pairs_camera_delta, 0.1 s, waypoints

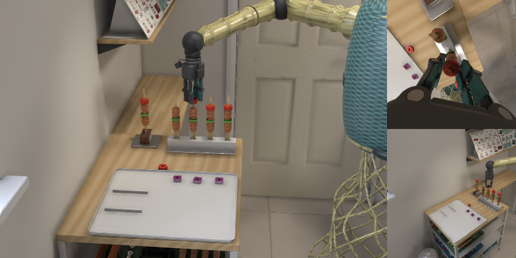R -1 -131 2162, 0 90 43, 77 -28 58, 35. Base. Camera 1049, 0 -90 -43

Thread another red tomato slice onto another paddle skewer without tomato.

position x=-1 y=+15 z=+8 rotation rx=-0.3 ry=+0.0 rz=+0.3 grip=-9 | base forward=+0 left=+0 turn_left=+0.0
